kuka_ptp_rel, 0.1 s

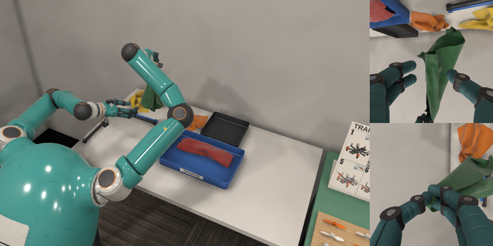R joints 149 61 -69 93 73 -94 -116, 624 -113 383, 79 -2 -62, -61 2 -79, 0, tips 0 -6 146, 12 3 147, -12 4 148. L joints 111 40 -51 135 -151 101 165, 503 -52 216, 85 -40 -34, 42 91 -1, 44, tips 0 31 146, 12 -30 147, -12 -30 147. Torso joints 315. Base. Camera -546 -745 1163, 71 29 -64, 42 -91 5

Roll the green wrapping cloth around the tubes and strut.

; hold
